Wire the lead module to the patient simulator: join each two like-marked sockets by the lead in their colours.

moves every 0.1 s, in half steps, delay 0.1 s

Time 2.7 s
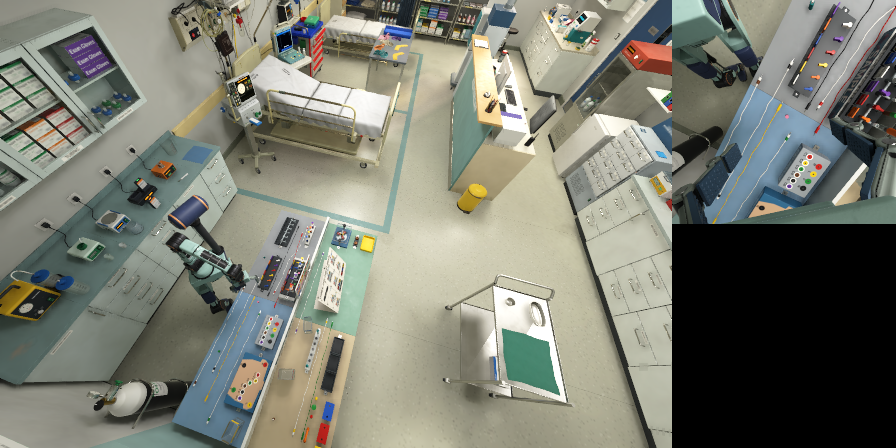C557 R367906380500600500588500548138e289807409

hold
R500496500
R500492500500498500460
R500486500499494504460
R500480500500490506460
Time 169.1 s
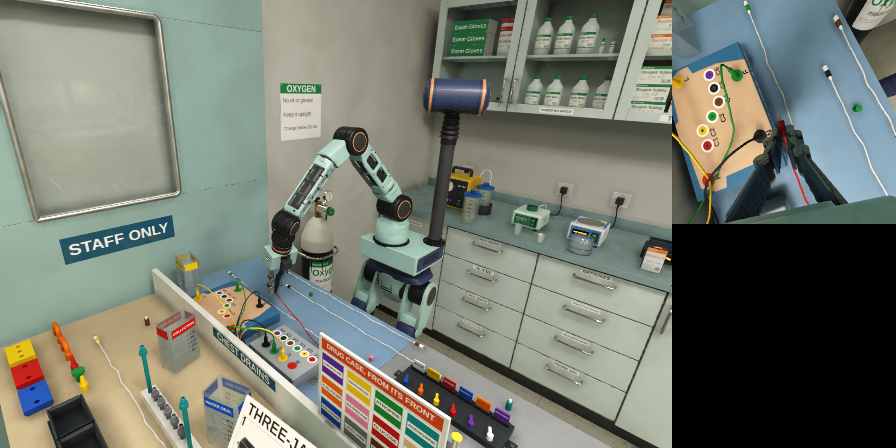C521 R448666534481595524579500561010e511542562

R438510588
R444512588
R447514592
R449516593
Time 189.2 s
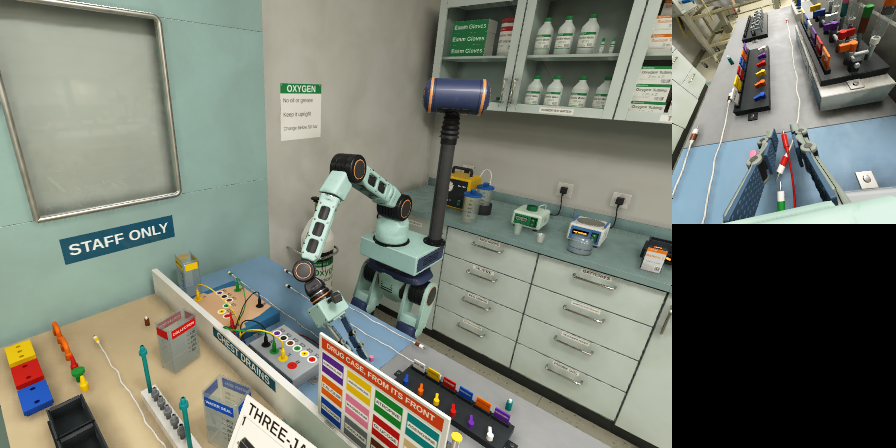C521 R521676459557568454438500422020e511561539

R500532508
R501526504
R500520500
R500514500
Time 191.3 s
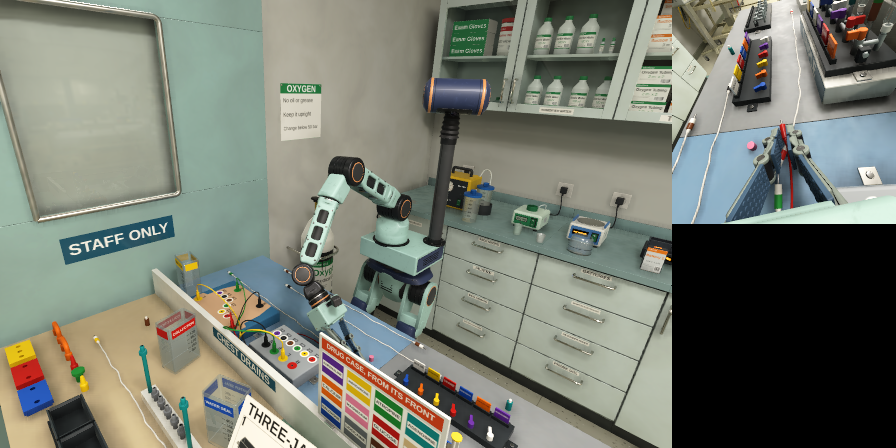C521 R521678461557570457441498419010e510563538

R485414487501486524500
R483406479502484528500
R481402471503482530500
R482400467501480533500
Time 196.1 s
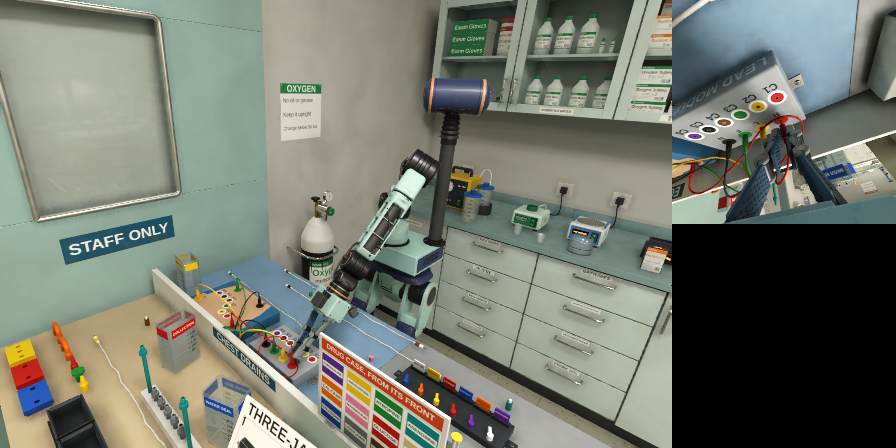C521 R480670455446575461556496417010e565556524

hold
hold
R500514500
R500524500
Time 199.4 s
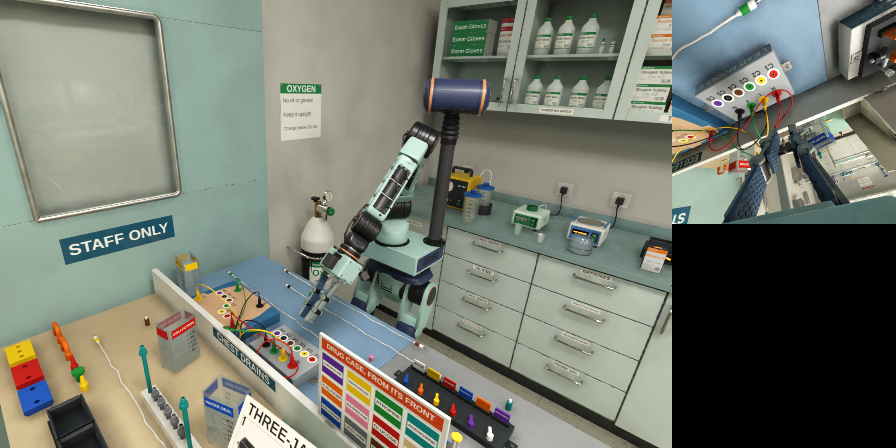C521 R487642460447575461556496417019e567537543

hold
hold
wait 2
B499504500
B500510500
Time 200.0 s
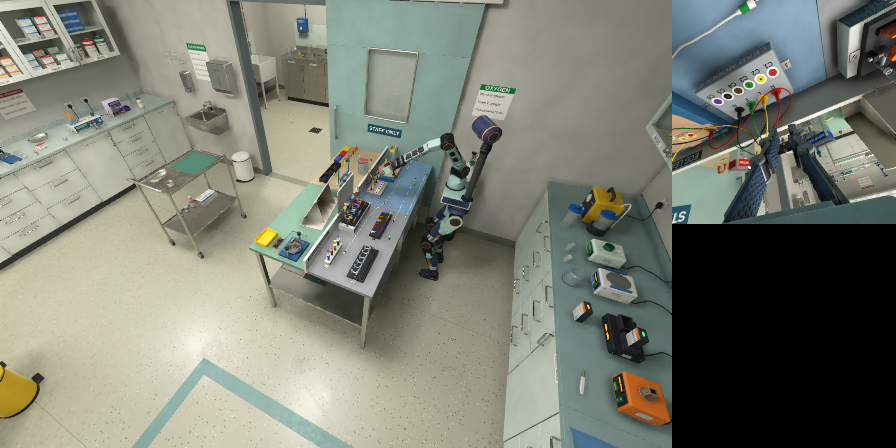C543 R585842756446575539438496421019e689738705

B500518500
B500524500
B500528501
B500531501
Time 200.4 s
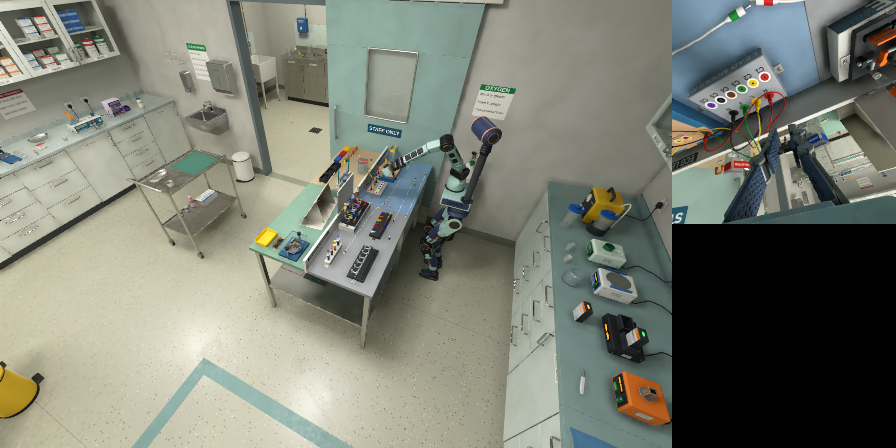C543 R582842748446575539438496421019e685738695

B500533500
B500532500
B501530501
B501526501
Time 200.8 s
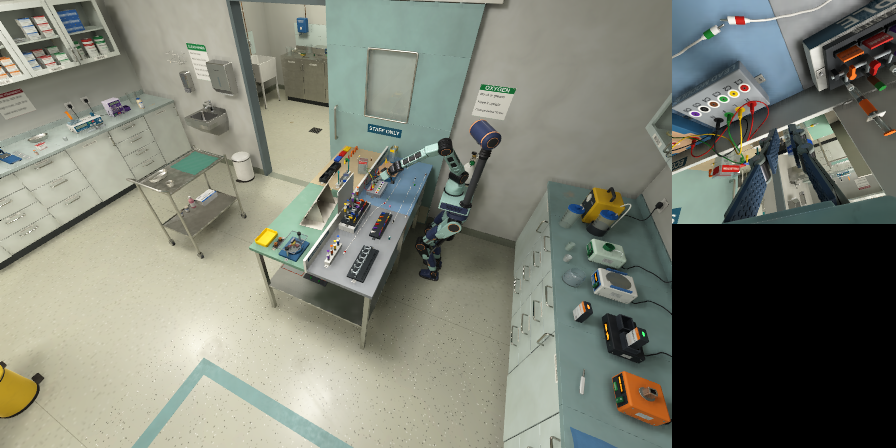C543 R576843736446575539438496421019e680738686

B500521500
B500515500
B500508500
hold
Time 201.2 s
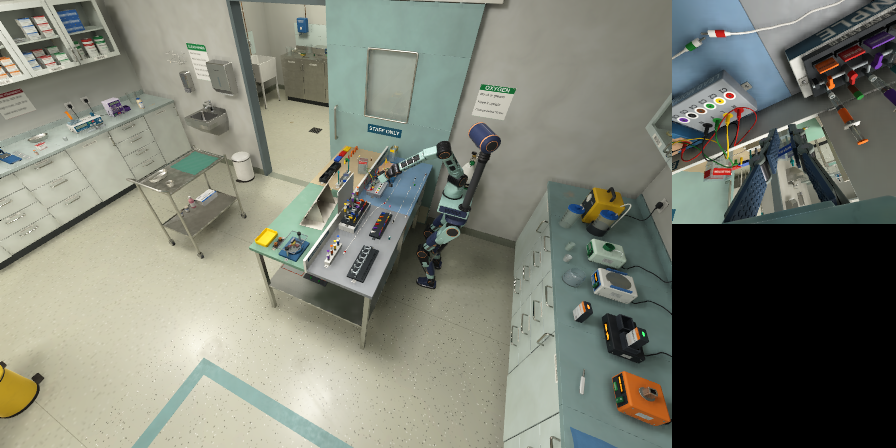C543 R571842727446575539438496421019e675738676

hold
hold
hold
hold
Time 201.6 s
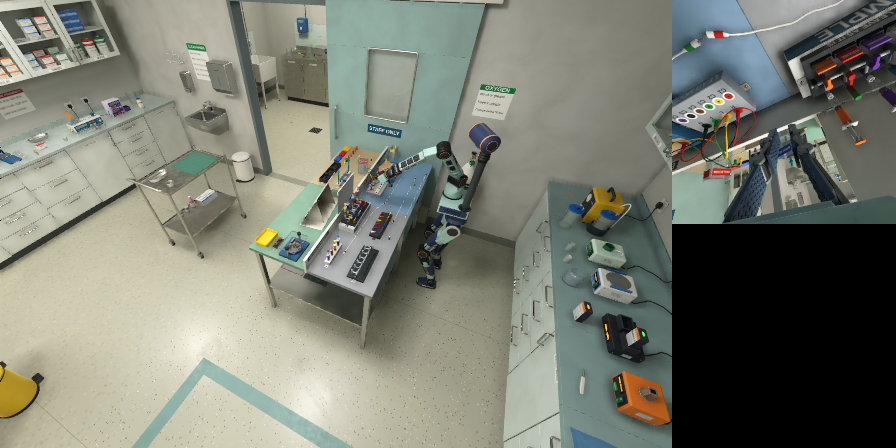C543 R571842727446575539439496421019e676738676

hold
R500498500500498498500
R500496500500496496509
R504494500501494490500
R508498499502490484500
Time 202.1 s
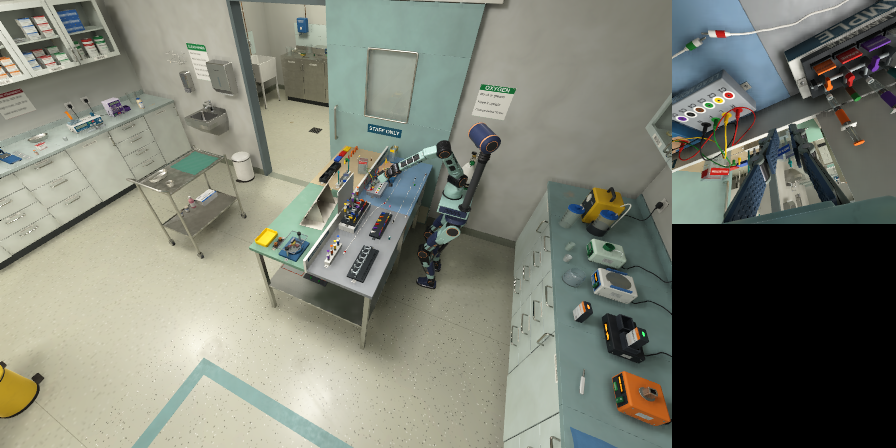C543 R571842727447576538440498420025e676737678

R510504499500486480500
R512508499500484476500
R516514498501480470500
R518518496501478468500
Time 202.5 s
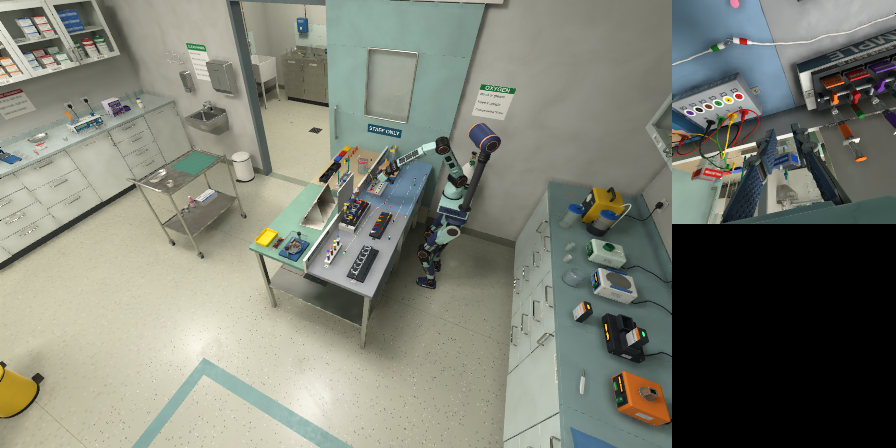C543 R574843727457584533450508414028e676735687

R520522498501478470500
R520522496501478470500
R520522496501480470500
R520522496503480468500
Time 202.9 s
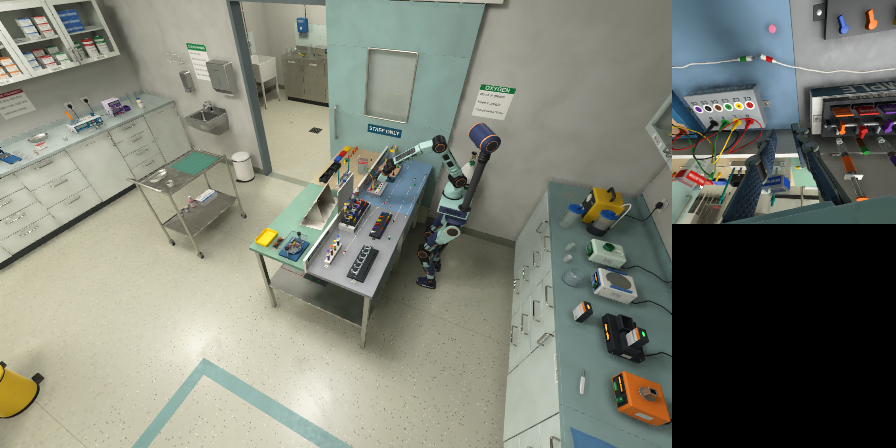C543 R578847726472592528468519407028e672736694

R520522498503480468500
R520522498501480470500
R520522498501478470500
R520522498501478470500
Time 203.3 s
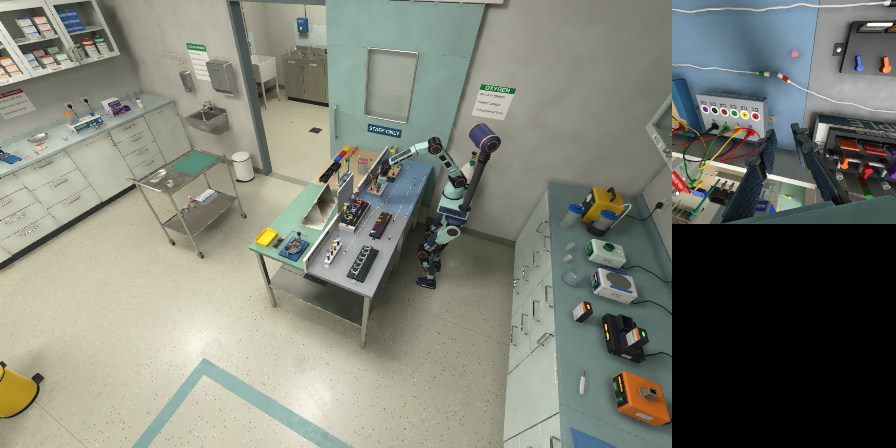C543 R583852725490596527489525404028e667741698

R520522496501480468500
R520522498503480468500
R520522498503478470500
R520520496503478470500
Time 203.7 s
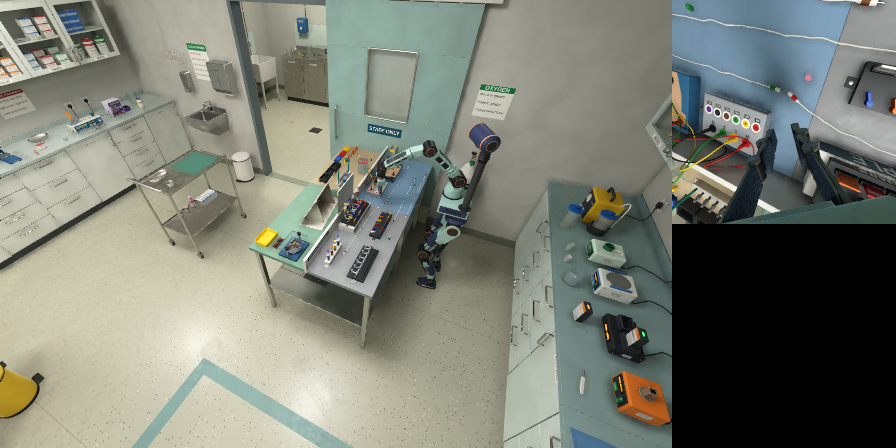C543 R588858725511595528514527405028e658749699

R520520498503480470500
R520522496501480468500
R520522496501480468500
R520520498503478468500
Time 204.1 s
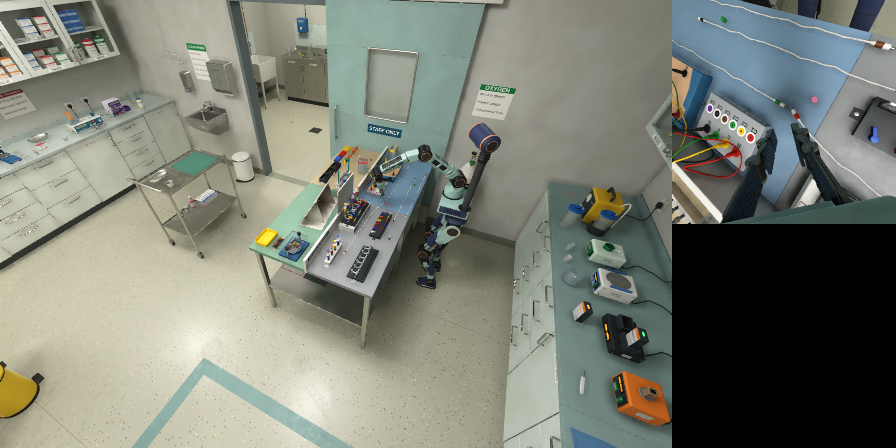C543 R593862724528590533535522409028e651758698

R518520498503478470500
R516522498501480470500
R512522499501480470500
R510524501503480470500
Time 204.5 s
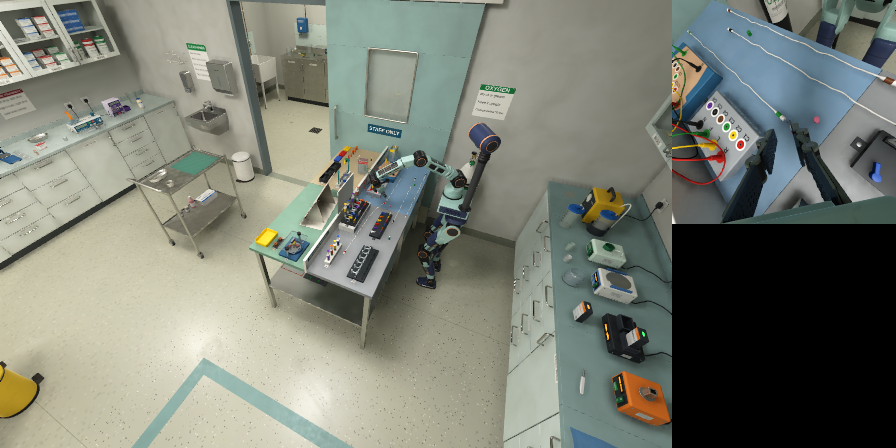C543 R596866724541583539551514415028e646765697

R506526501503480472500
R504528500502482474500
R502526500502486480500
R500522500501490486500
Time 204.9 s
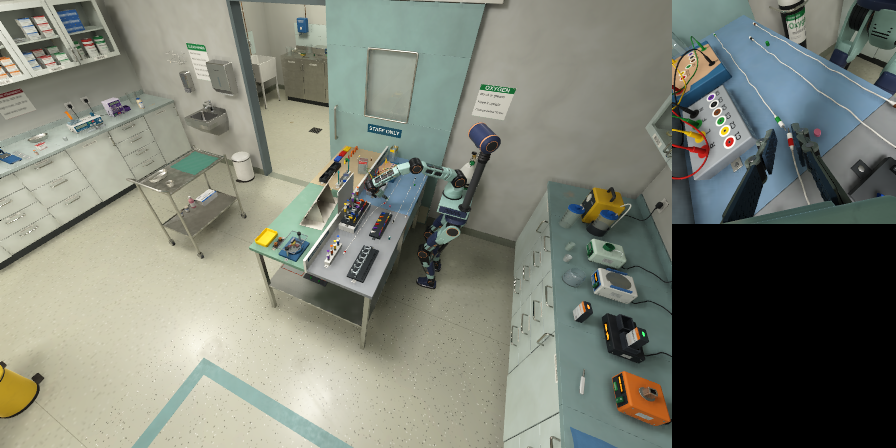C543 R597873724551572547566503425028e639781694

R500516500501494492500
R500512500
hold
R500500500500500500500
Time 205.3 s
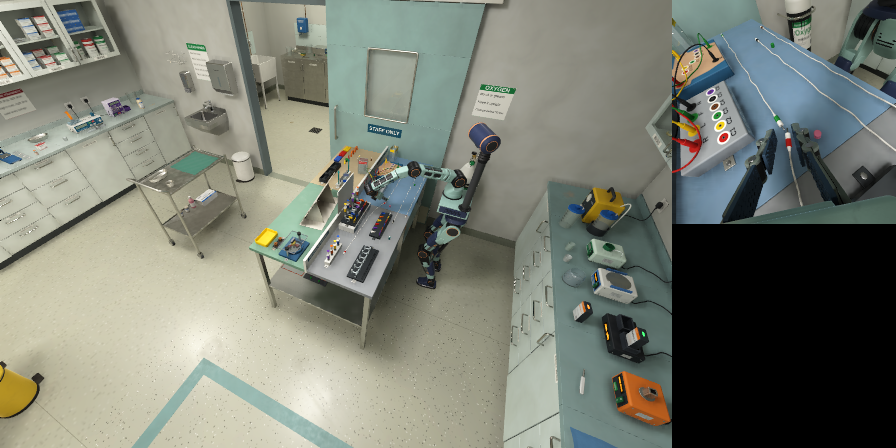C543 R597875724553569549568500426028e638785694

R500500500
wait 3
R498498502
hold
hold
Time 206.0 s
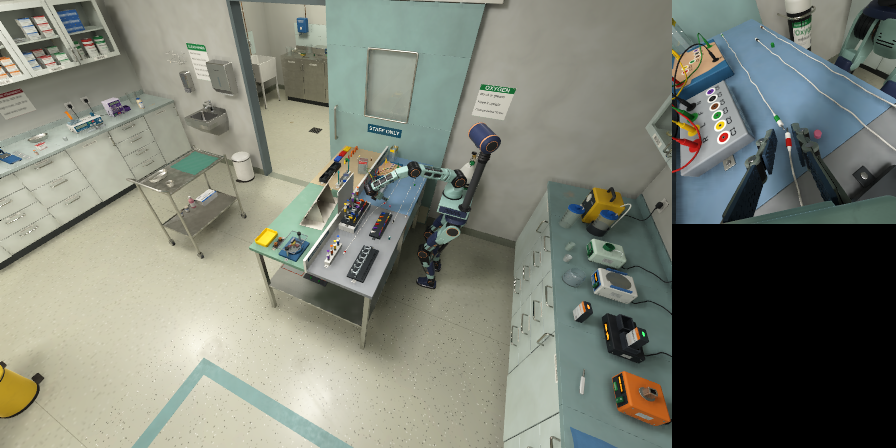C543 R597875724553569549568500426028e638785694

hold
R500510500500500500492
R500520500
R500530500
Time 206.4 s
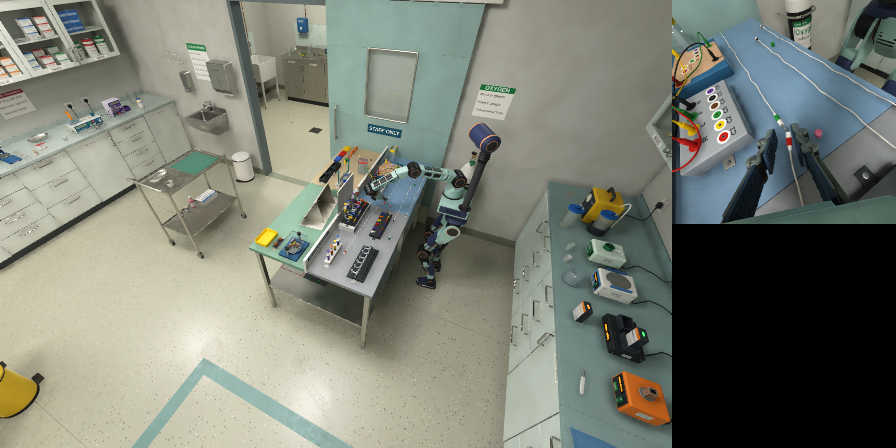C543 R597877724553569549568500426020e637787694

R502538498
R502538498
R500532498
R498524500
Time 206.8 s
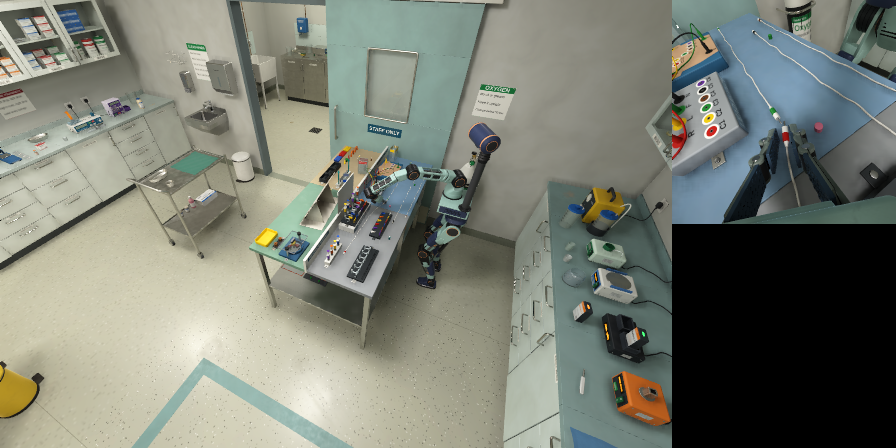C543 R597885724553569549568500426020e636792694

R500516500
hold
R500506500
R500506500500498500480
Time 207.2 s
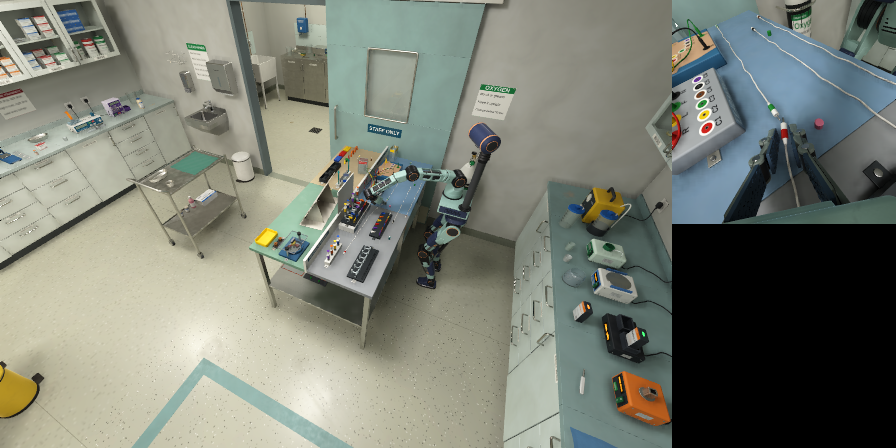C543 R597886724553569549568500426020e636793693

hold
hold
hold
hold
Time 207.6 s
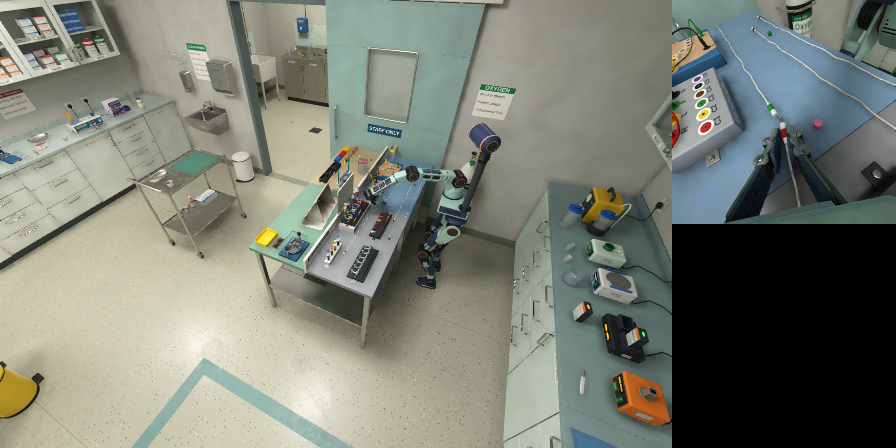C543 R598886723553569549568500427010e636793693

hold
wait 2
R498500504
R496494502500500502500
R496480502498502504500
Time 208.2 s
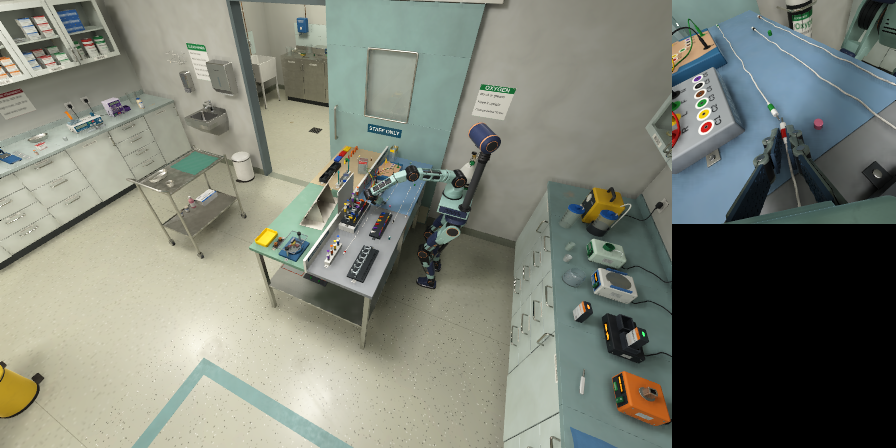C543 R597886723553569549568500427010e636793693

R500466502497504506500
R505454511497506512500
R510450523496508518500
R520448540494512524500
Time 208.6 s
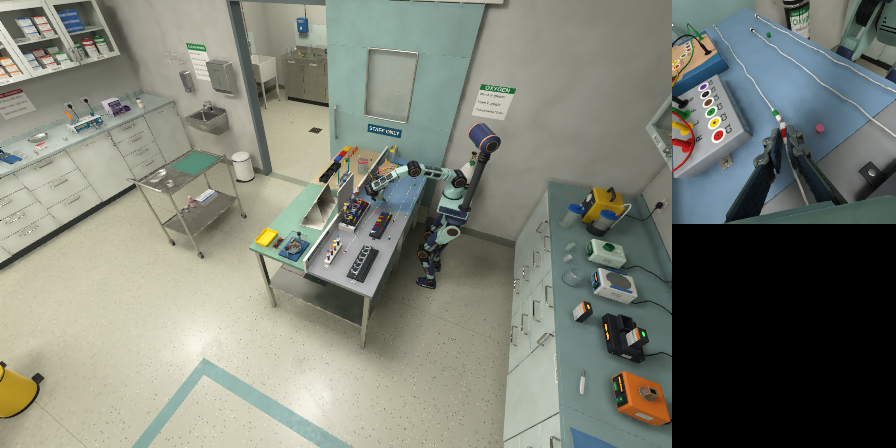C543 R597878725549574546566503425010e638784695

R529452555491514527500
R537458572491516529500
R546464583493516531500
R550468587491516531500
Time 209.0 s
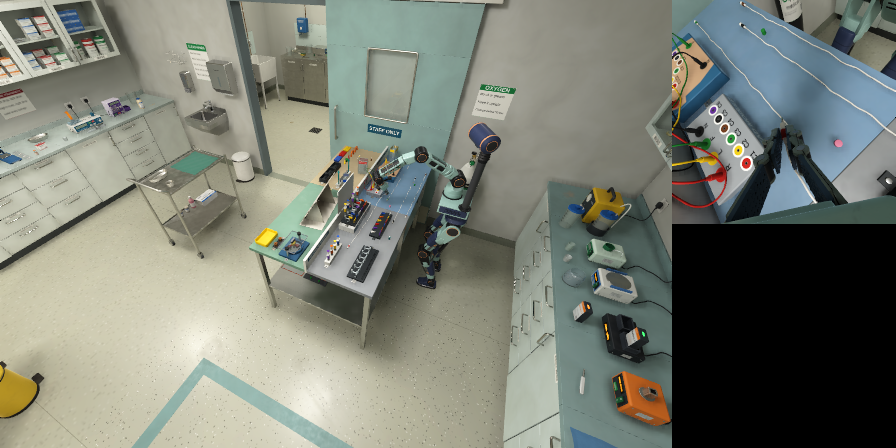C543 R604868739536586537555512418010e649761703

R548468585491516531500
R546466587493516531500
R548466589493516531500
R550466587491516531500
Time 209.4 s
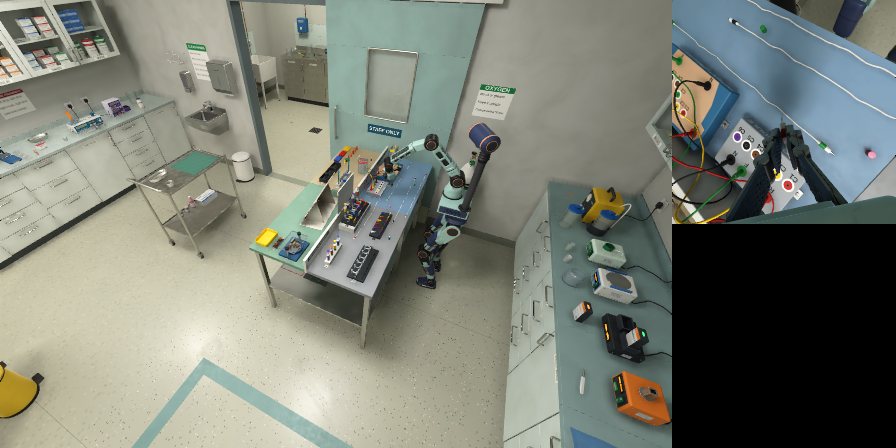C543 R616860760515595527539519410010e670740716

R550466587491516531500
R548466587493516531500
R548466587493516529500
R548466589493516531500
